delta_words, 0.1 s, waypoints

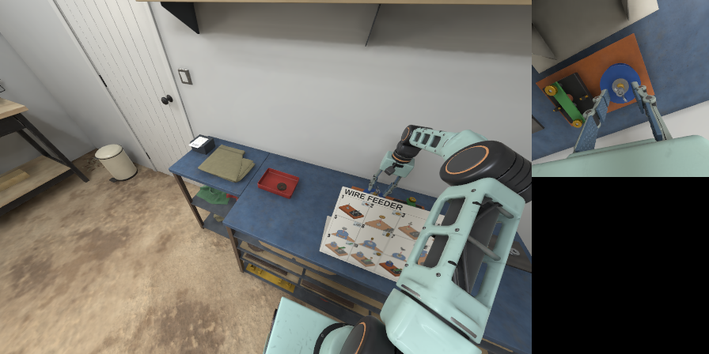R 514 612 526, 0 100 1, -84 0 55, 50. Base. Camera 1543, 0 71 70, 100 0 0

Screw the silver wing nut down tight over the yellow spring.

R up 1 away 1 tipaway 0 close 40 B500501500
